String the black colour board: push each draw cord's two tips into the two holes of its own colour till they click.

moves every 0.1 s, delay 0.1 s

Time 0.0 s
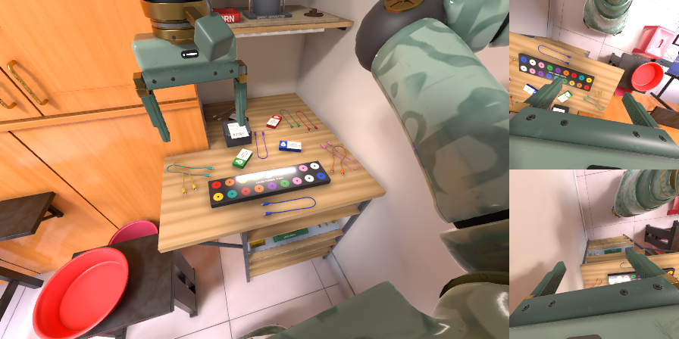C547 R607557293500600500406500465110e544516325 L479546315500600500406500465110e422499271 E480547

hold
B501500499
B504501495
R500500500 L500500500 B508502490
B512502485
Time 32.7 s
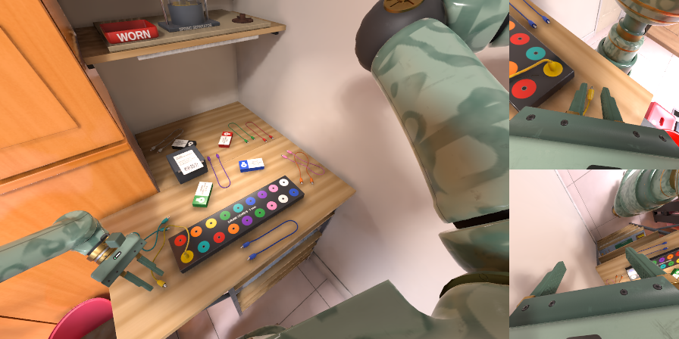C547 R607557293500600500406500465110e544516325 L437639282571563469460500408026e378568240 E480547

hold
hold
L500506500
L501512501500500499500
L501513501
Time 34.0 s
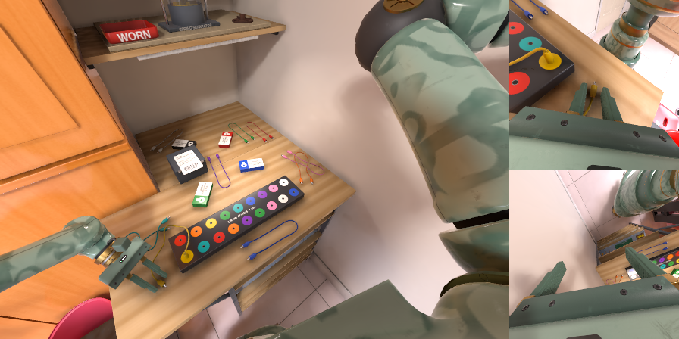C547 R607557293500600500406500465110e544516325 L437645283572563470460501408011e380571241 E480547

hold
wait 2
L501493500502503500500
L502484502504506501500
L504477506507511505500
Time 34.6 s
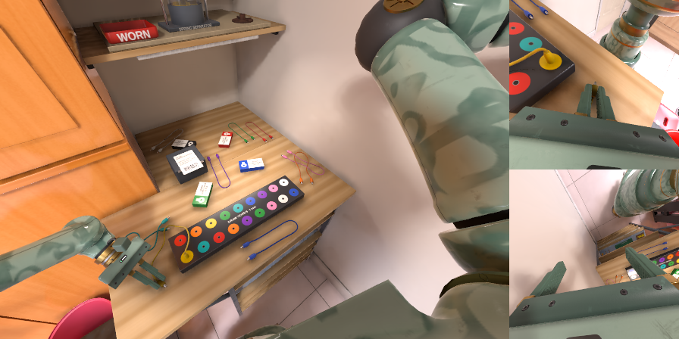C547 R607557293500600500406500465110e544516325 L438643283571563469458503409011e379569242 E480547

L505477507508515509500
L507476510511518513500
L508476512513519516500
L510477515515520518500
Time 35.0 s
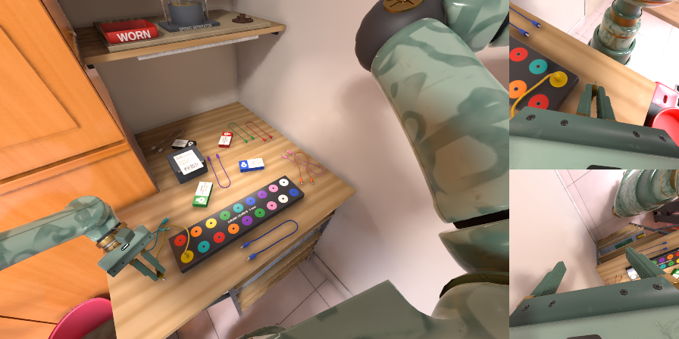C547 R607557293500600500406500465110e544516325 L440633287552578465438506422011e380560249 E480547

L512479517517518519500
L514482520518516519500
L515485522520514519500
L516489524521512519500
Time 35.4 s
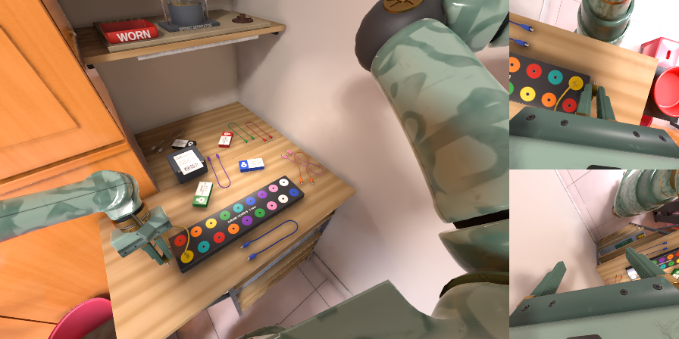C547 R607557293500600500406500465110e544516325 L445625294520595477419502441011e386550260 E480547

L517492526523510518500
L519495527525508517500
L520498528526505516500
L521501530527502515500
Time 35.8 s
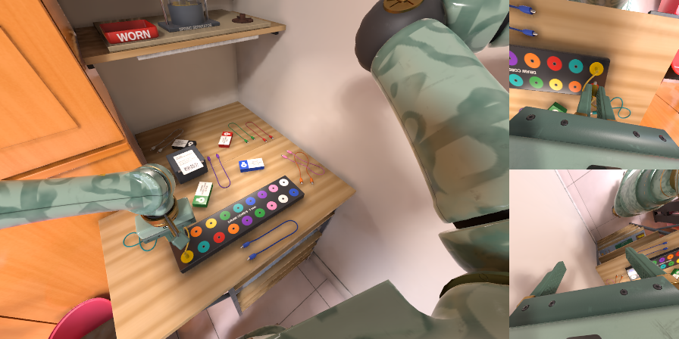C547 R607557293500600500406500465110e544516325 L452622305492599510412497452011e397545271 E480547

L521503530528500513500
L520506529527497511500
L518508526524495508500
L514513521517494506500
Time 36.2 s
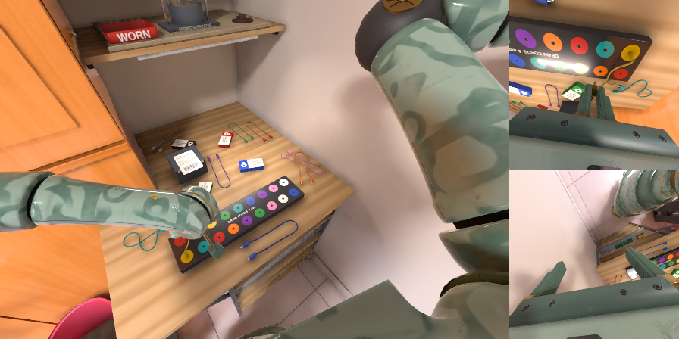C547 R607557293500600500406500465110e544516325 L461624318473585545413499450011e413548280 E480547

L510518514510494504500
L505518507503495502500
L501516502499496501500
L499510499
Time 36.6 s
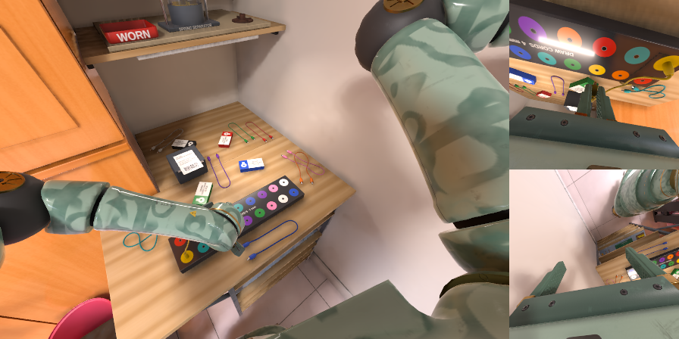C547 R607557293500600500406500465110e544516325 L464631324465578552418501443011e422555282 E480547

hold
L500500499
hold
hold
hold
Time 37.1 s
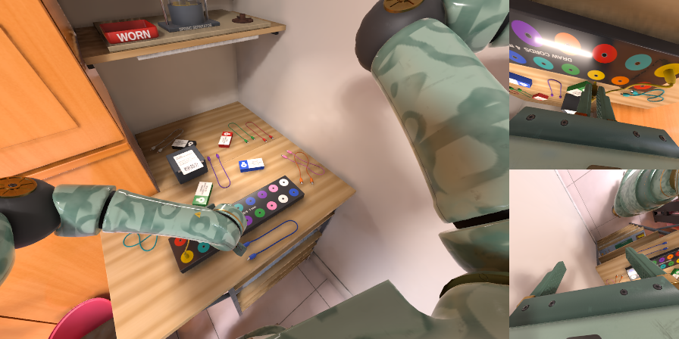C547 R607557293500600500406500465110e544516325 L464633324464578551418500442011e422555282 E480547

hold
L500504500502500501500
L501508500503500501500e503512498
L501508500e500514497
L499505500e498512496
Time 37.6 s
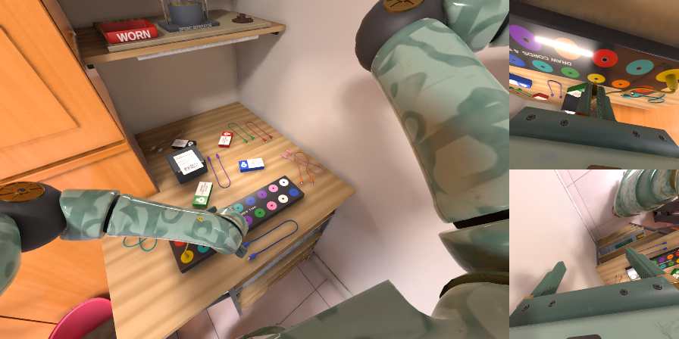C547 R607556293500600500406500465110e544516325 L464635324463577553418501442011e422559281 E480547

L499503499e499508497
L500503499
L500505499
L499507499499500500500
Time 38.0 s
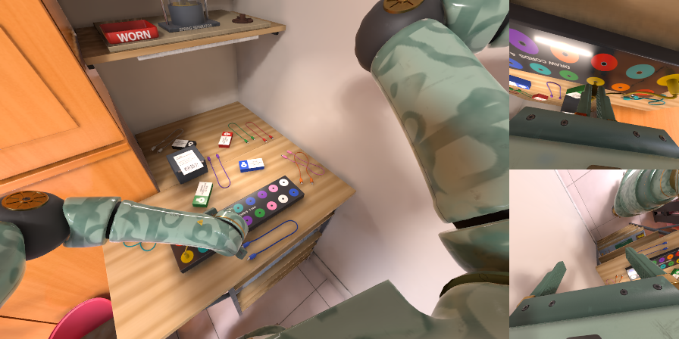C547 R607557293500600500406500465110e544516325 L464637324463576553418501442011e422562280 E480547

L499508499
L499510499498499499500
L499511499
L499512498497500499500e497511496
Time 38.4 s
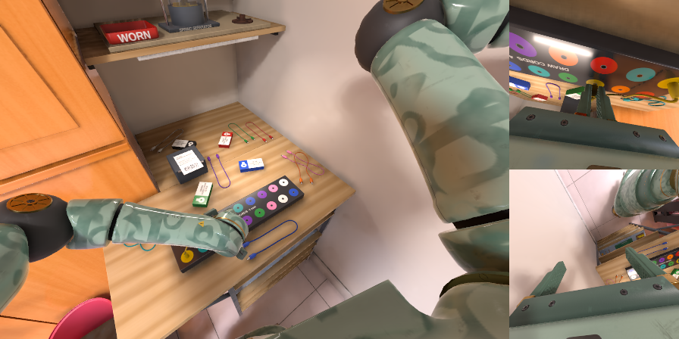C547 R607557293500600500406500465110e544516325 L464638324463576553419501442011e422563280 E480547

hold
hold
L499505499499500499500e498506497
L500502500e497507496
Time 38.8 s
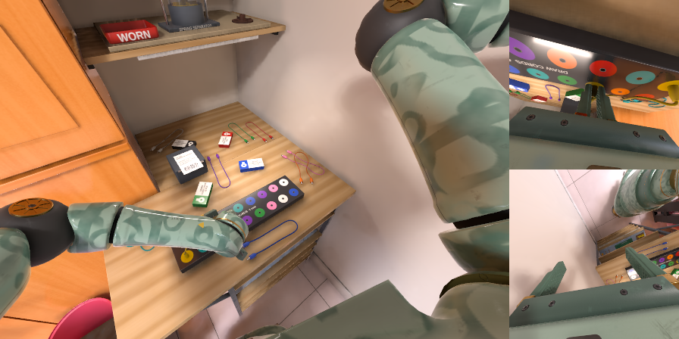C547 R607557293500600500406500465110e544516325 L464639324463576553418501442011e422565279 E480547

L500500500500500500500
L500498500
hold
hold
hold
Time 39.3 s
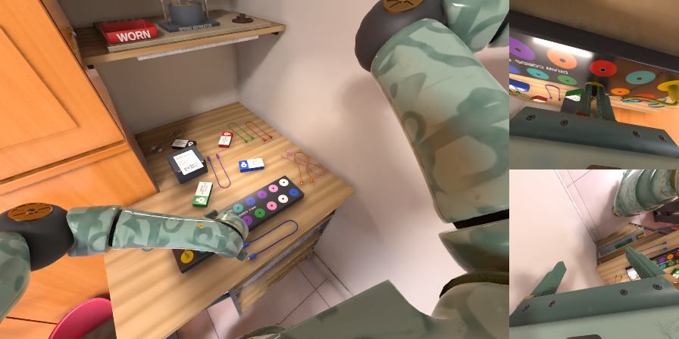C547 R607557293500600500406500465110e544516325 L464639324463576553418501442011e421566278 E480547

hold
hold
L500497500501500500511
hold
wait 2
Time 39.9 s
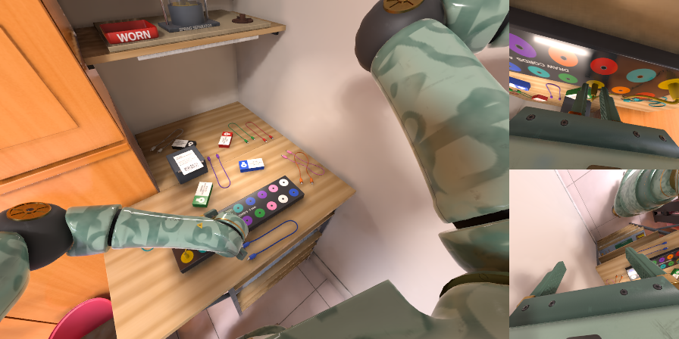C547 R607557293500600500406500465110e544516325 L464638324463576554418501442022e421566278 E480547

L502496497499499500504
L505488492498497499500
L505483490495493496500
L502482491492488494500
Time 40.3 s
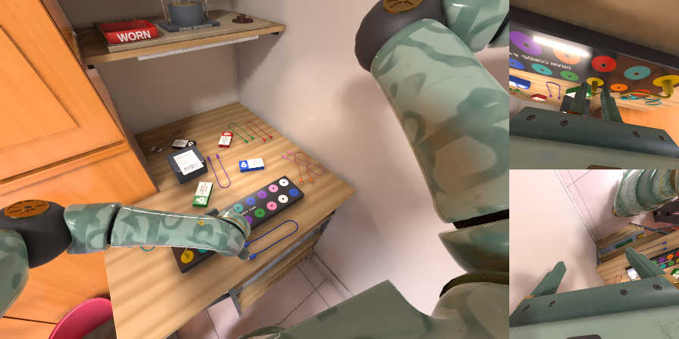C547 R607557293500600500406500465110e544516325 L466634321463579549421501439026e421564279 E480547

L497482495490483491500
L492482499488479488500
L487483502487477485500
L482486504488476484500
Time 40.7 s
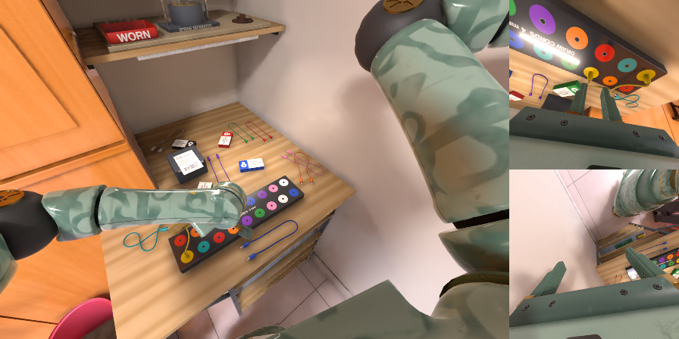C547 R607557293500600500406500465110e544516325 L463626320467591525442501419026e416559279 E480547

L479491504490476483500
L478494504491476482500
L477496505493476481500
L477497505495476481500
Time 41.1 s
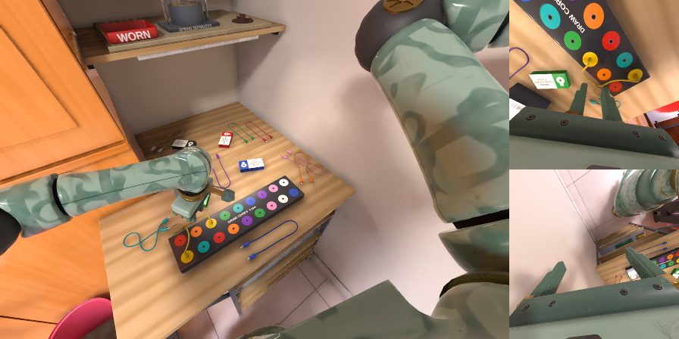C547 R607557293500600500406500465110e544516325 L454623322488599504474501403026e406558274 E480547

L477498504497477481500
L476499504498476480500
L476500504500476480500
L477500505502476480500
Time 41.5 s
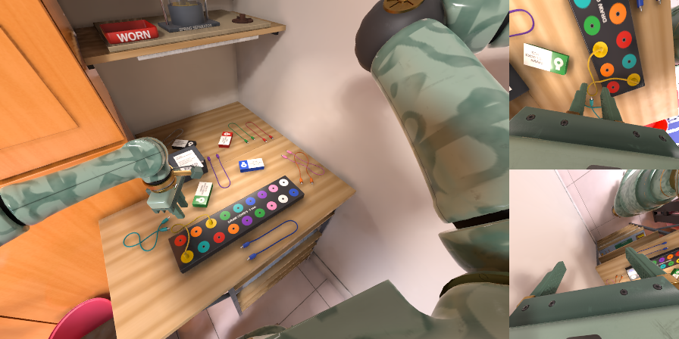C547 R607557293500600500406500465110e544516325 L444623324517599502510501400026e393561264 E480547

L478501504504477481500
L477502504505476481500
L478504504507476481500
L479506504509477482500
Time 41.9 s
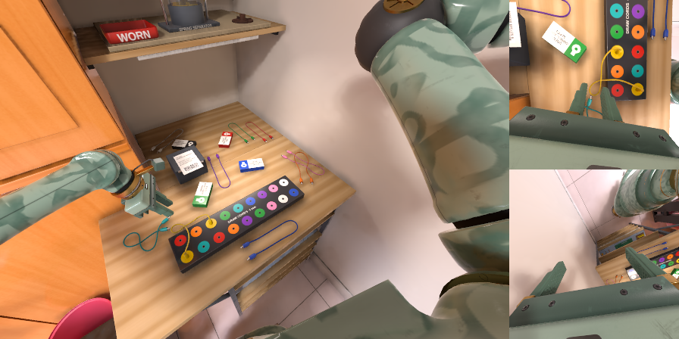C547 R607557293500600500406500465110e544516325 L435623326540590519543500410026e383567250 E480547

L480508503511477483500
L481511503512476484500
L485513502512478486500
L489514502512481488500
